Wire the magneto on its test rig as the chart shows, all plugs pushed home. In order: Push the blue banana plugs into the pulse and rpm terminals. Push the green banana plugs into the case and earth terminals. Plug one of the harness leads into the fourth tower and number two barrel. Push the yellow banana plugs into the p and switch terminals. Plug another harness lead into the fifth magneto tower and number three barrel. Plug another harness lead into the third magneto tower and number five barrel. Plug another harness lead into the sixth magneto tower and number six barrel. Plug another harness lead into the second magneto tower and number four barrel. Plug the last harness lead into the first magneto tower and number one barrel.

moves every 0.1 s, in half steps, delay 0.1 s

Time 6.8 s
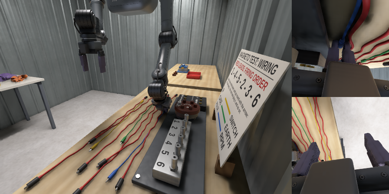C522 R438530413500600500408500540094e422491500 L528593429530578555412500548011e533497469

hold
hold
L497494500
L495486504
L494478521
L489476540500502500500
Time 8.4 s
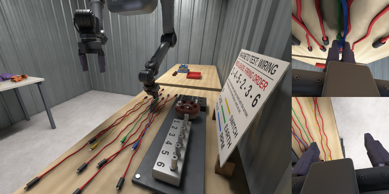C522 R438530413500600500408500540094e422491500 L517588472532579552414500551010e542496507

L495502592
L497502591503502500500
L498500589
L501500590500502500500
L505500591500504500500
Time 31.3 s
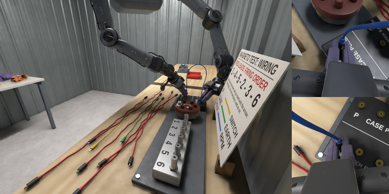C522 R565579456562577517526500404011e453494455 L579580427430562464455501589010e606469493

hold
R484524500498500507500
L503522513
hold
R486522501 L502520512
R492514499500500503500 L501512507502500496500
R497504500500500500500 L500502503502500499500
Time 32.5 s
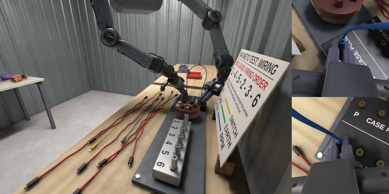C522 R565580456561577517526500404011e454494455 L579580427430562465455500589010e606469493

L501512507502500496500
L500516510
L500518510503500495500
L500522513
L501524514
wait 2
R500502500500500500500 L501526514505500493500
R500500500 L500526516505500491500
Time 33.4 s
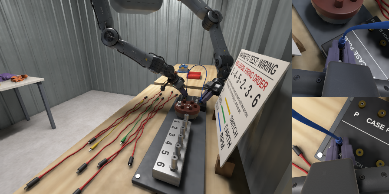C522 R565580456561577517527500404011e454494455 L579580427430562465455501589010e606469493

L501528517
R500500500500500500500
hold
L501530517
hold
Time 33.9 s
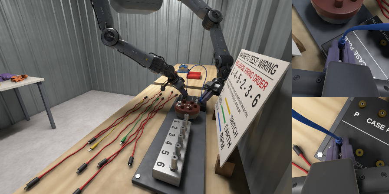C522 R565580456561577518527501404011e454494455 L579580427430562465455501590010e606469493

hold
L500516510502500496500
R500500500500500500500 L500504503500500500510
L500502500500500500506
hold
hold
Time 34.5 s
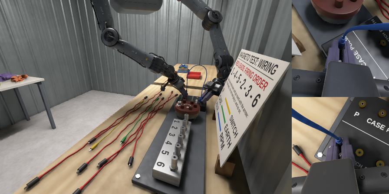C522 R565580456561577518527501404011e454494455 L579580427430562464455501589014e606469493

L497498503
L495478497
L492458494
L491452492e536458506
L488460495501500502500e528464503
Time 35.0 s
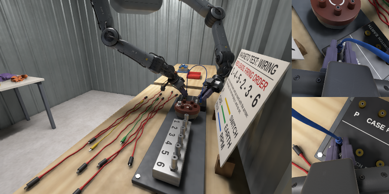C522 R565580456561577518527501404011e454494455 L577574426430562464455501589016e611465495

L493478498
L498494501
hold
L500500497500500500483
hold
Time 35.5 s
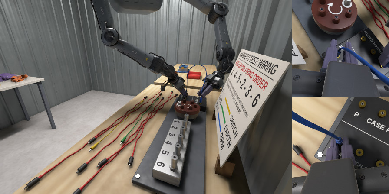C522 R565580456561577518527501404011e454494455 L576570426430562465455500589016e615460495

L500500500
hold
hold
hold
L500502500
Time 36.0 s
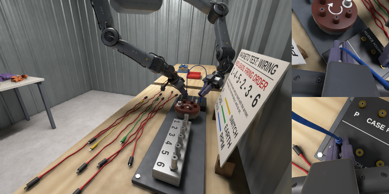C522 R565580456561577518527501404011e454494455 L576570426430562465455500589006e615460495

L500508500
L500514500
L500516503
L499518506
L501518507502498496500
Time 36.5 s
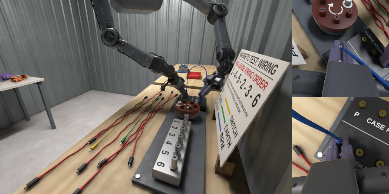C522 R565580456561577518527501404011e454494455 L576570426429561465455500590006e614461495

L500522510503498495500
L500524510
L500528513505500493500
L500530513
hold
L501532514
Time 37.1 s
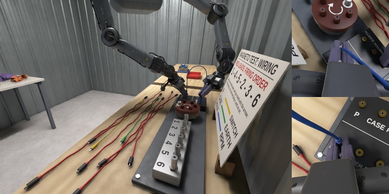C522 R565580456561577518527501404011e454494455 L576570426429561465456501590005e614461495

hold
hold
L499534514507498489500
R500500500500500500500 L497534515
L497536515
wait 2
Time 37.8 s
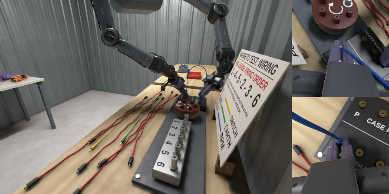C522 R565580456560578518528501404011e455494455 L576570426430562464455501590005e614461495

hold
L497538515
hold
hold
L499520508502500496500
R500500500500500500500 L498506501500500500500
L500502500
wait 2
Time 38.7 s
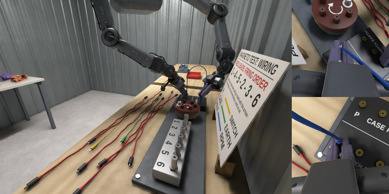C522 R565580456560578518528501404011e455494454 L576570426430562465456501590006e614461495

hold
hold
R500500500500498500510 L500502500498500501513
R500500500500498500508
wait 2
L499500498
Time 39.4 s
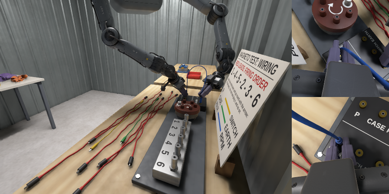C522 R565580456560578519529501404019e455494454 L576570426429561464456501590015e614461496

hold
R497500500
R493492498 L508492504
R486482496 L515482509
R482468494 L523472512
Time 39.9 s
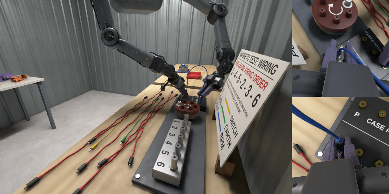C522 R564579456560578519529501404019e454494454 L577569426429561464456501590019e614460496

R476460493500500500503 L530466514500500497503
R470462491494496502500 L539460512495500488500
R466468490489492506500 L541458513492502478500
R456468484488488507500 L537448511490502472500
R447466476484484508500 L530436509489502468500e540426539
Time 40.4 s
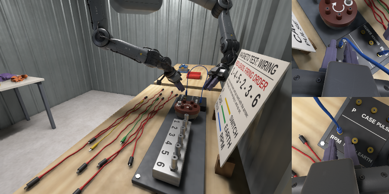C522 R557570454558580517531498405022e443495451 L586560429435566462456508590019e623449503

R439470470483484511500 L518424509492502468500
R438474466483484511500 L506416508495502468500
R437478461485484513500e464480462 L495414509499502467500
R436482460485484513500 L482414510502502467500
R439486457483484514500 L470416511506500469500
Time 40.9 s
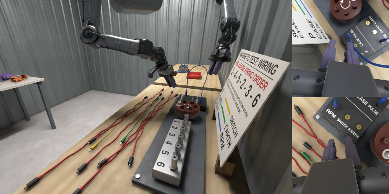C522 R540562445547587512546487412022e431492443 L590538432458581458463527589022e632430515

R440492459484484516500 L456424516510498471500
R445494455484486516500 L444440517513494471500
R444496450484486516500 L433456519517492473500e493474425
R444500450484484516500 L423474522522490477500e481478386
R447504451486486517500 L421492524523486478500
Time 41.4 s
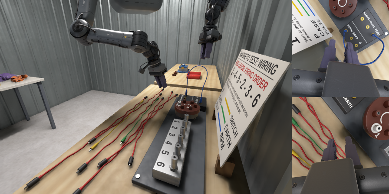C522 R525559434535594504559482421022e424487434 L579520436482592464468529590022e633421511

R447506448484486518500 L418514526523482481500
R450508448484486516500 L416530527523480484500
R450510445484486516500 L418542529523480487500
R449514444484488518500 L420550529522480489500
R453516443484488518500 L424556531521478491500e396532399
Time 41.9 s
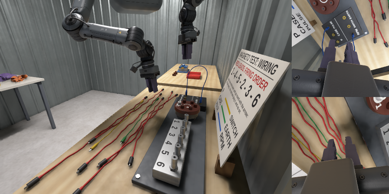C522 R510560420520598494572481433022e420481428 L557522443504598483459517590022e616424473

R453518443486488517500 L429560530518476490500e395526413
R453518440483488517500 L435564528516476492500e406542440
R455522439483488517500 L439570527516476494500
R458524439483488517500 L443574529515476496500
R458526439483488517500 L448574528512476495500
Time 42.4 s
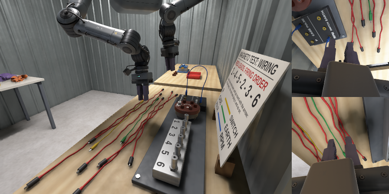C522 R497565404505598480582485445022e419477423 L538539451514599503442506581022e589436453

R460528439483488517500 L450578528512476495500
R462530438483490517500 L455580527510476497500
R465530441483490517500 L462582526507474496500
R468532446483490517500 L466584525507474496500
R472532453481490515500 L471584524507474496500
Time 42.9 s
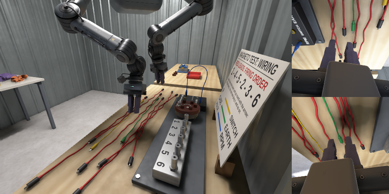C522 R484574385491592462590492458022e420473418 L523563460516597519422501563022e572456454

R477530459481490515500 L478580523505476496500
R483528467483492514500 L485566520503480497500
R491524476485494513500 L493548514502486499500
R494512487491496508500 L498526507502492499500
hold
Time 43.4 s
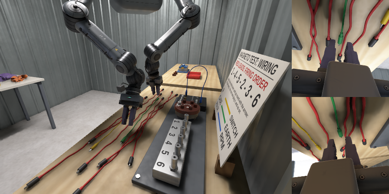C522 R478582374481583447594500466022e428473417 L518582466514595527411500546022e562469461

hold
hold
hold
R500500500
R494502487498500501491 L506502511503500500478
R482506466493500504500 L517506530507500496500
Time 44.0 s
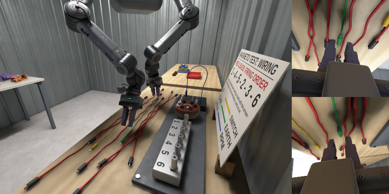C522 R478582374481582446594500467022e429473417 L517583466514595527411501545022e561470462

R476510452488500505500 L524510542511500494500
R476514452488500505500 L523514543512500495500
R479516455490500503500 L522516539510502497500
R480518460491500502500 L521518535507502496500
R482520466491500502500 L515520531507500496500
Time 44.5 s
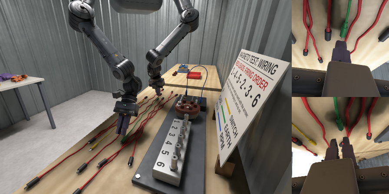C522 R472586362478576439594500467013e433473417 L523587476518592536411500545000e563473465

R486522473491500502500 L513520525507500496500
R492520481 L510518518
R495518491 L505518509502500499500
R497516497 L503516500
R500512500 L500512500
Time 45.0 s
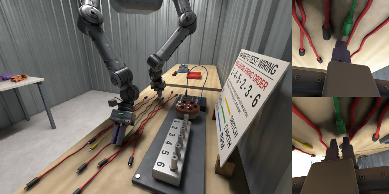C522 R469591355477572435594500467013e441477420 L527592482520589540411500545000e561477468

R506506498 L498508501
R513502497 L497504503
R513502497498500501505 L496500501500500500517
hold
hold
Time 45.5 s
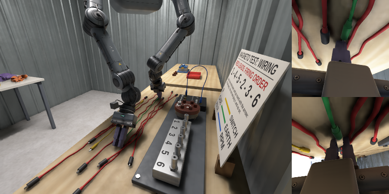C522 R471593354477572434594500467012e445478423 L526594482520589540411500545000e559478469

hold
hold
hold
hold
hold
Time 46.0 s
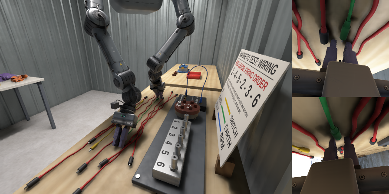C522 R471593354477572434594500467017e446479423 L526594482520589540411500545017e559478469

R504500507 L498500494
R507500518 L492500484
R509500526 L486500473
R511500532 L482500466
R511502532 L483500467e469502500
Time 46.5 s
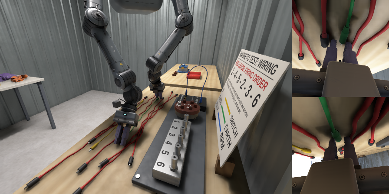C522 R472593358477572434594500467017e444478423 L524594479520589540411500545017e556477468

R510504528 L486502473
R505502519 L490502485
L494502489
hold
L499502498
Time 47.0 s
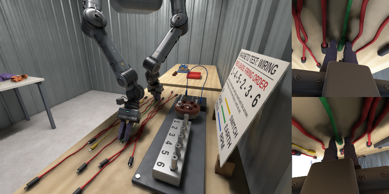C522 R474593364477572434594500467017e443479423 L521594473520589541411500545017e549477468

R500502503502500499483 L499502498498500501483
hold
hold
hold
hold
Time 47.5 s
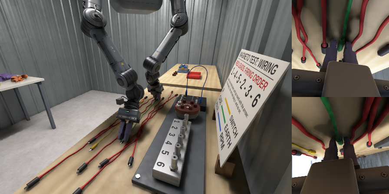C522 R474593364477572434594500466011e442479423 L521594472520589540411500545011e549477468

hold
hold
hold
R503494500 L500494503
R503486500 L500486503
R500474497 L502476499
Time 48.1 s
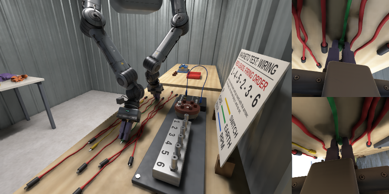C522 R475593364477572435594500467011e442478422 L521593473520589540411499545010e550477468

R500468500502500499500 L499468498
R502468509509506495500 L491458508495498507500
R505468519515512490500 L484448516487496516500
R515468531519512485500 L494440521482494522500
R520470540520512483500 L503438526482494525500
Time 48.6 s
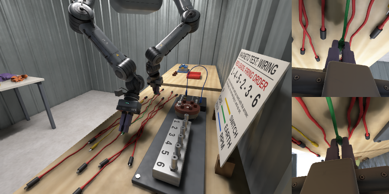C522 R476584367478578442592497461011e432474418 L519581475512593534410496544010e564473466

R528474547521512485500e475502505 L517438533482494528500e628466532
R533478553520512486500 L530442537480496529500
R540478555520512486500 L546446537479498528500
R538482559521512485500 L553452536480498526500
R541486557520510483500 L563456536480500526500
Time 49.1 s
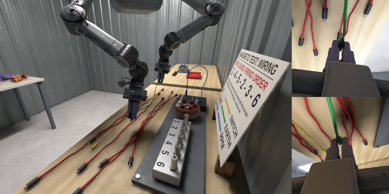C522 R485576381485591460586492450011e425475420 L527565483486598515412481542010e600464477

R543488555520510483500 L571460532479500528500
R546488556520510483500 L577466530478500526500e594426643
R547490554520510483500 L578470526478502526500e569428653
R546492550521510485500 L582474518476504525500e545434655
R549492550520510483500 L586480517475504523500
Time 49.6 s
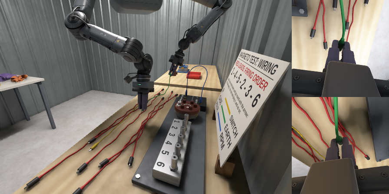C522 R497573397498598480579490440011e425481426 L547555491462592496418468548010e628445514

R551492549520510483500 L587486509475504523500
R551494546520510483500 L587492501474506522500
R552494545520510483500 L587496493472506520500
R552496545519510482500 L584502488472506520500
R553498542519510482500 L579508476474506519500
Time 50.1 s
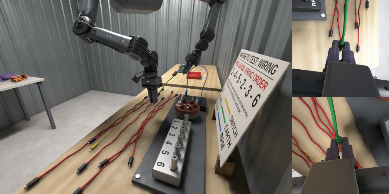C522 R511571410513599498571490431011e430485430 L572552492443579477428466561010e631432541

R554498541519510482500 L575514462473506517500
R557498538519508482500 L569520446470506514500
R557498538519508482500 L559526436470506511500
R558500535519510482500 L546532426472504507500e490556444
R558502535519510482500 L531536418474500506500
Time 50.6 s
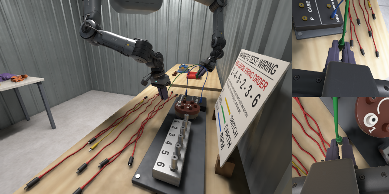C522 R527570421530594514563492423011e436488435 L591557478431561461437475573010e630438535

R559500534518510480500 L514536413474498503500
R558502533518510480500 L502538411477498501500
R557504531517510483500 L489536411480496498500
R558504527516510482500 L476532411482494497500
R556506527518510480500 L465528417485494497500
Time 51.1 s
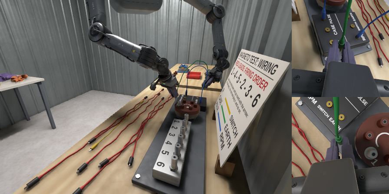C522 R544571430548584526554495416011e444490440 L592567454431550448436491576010e623457521

R550508523518512480500 L459522425486496499500
R545508517516512482500 L465516441487496497500
R535508515514510483500 L473512460493496498500
R519504508 L485506479497498500500
R506502501
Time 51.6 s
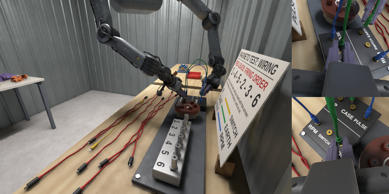C522 R556573436564570532545500411011e453490444 L583572438433545441433499575010e614468513

R502500499500500500500
hold
hold
hold
R500508500502500499500 L501506502499500498500
R500514500 L501512502500500497500
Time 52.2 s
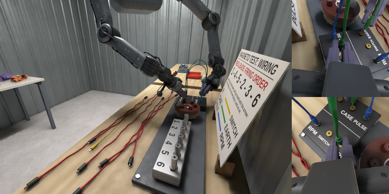C522 R556574436564570532545500411011e453490444 L583572437433545441433500575010e613469513

R500514500 L498514501
R500512500 L500512500
R498512501 L500512503
R498514501498500501500 L500514503502500499500
R496516501 L501516504
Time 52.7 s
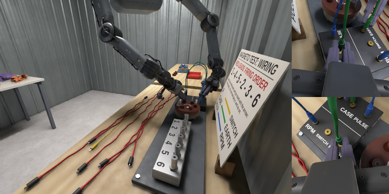C522 R556577436564569533545500411011e456489444 L583575437433545441434500575010e611471512

R494518502498500504500 L502516506503500497500
R493520501 L504518507
R491524502499500506500 L502518509505500496500
R488526502498502507500 L503520510
R487530503496502508500 L503520513
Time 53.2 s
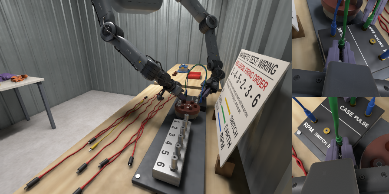C522 R556579435564569533545500411010e458488444 L583578437434546441434500575010e608474511

hold
hold
R493512501498500504500 L501512507503500495500
R498504501500500500510 L500504503502500499510
R498502501501500502508 L501502502502500499509
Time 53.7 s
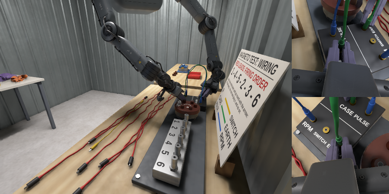C522 R556580436565569533545500411010e459489444 L583578437433544441434501575010e607475511

hold
hold
hold
R500500500
L500498500
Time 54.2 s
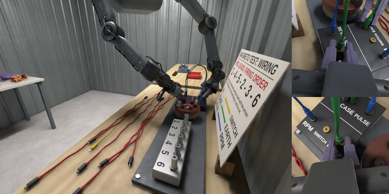C522 R556580436564569533545501411018e459488443 L583579438433545441434500575019e607475511

R495490497 L507492505
R486480493 L513486513
R478472489 L522478521
R473462486499500498507 L530472527500498500506
R466460481494498499500 L544472531502492496500e537464529
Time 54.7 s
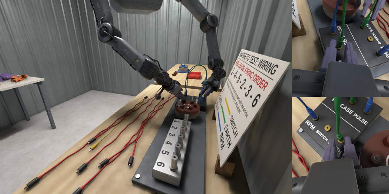C522 R553576434564569533545500411018e453490443 L585575440433545441434500575019e611471513

R459462479488494502500 L549478537504484492500
R447462471485490504500 L553478552505478488500
R437460464482488507500 L552476566506474485500
R429464460481488508500 L541474575509472482500
R424470461482488510500 L526474579509474480500
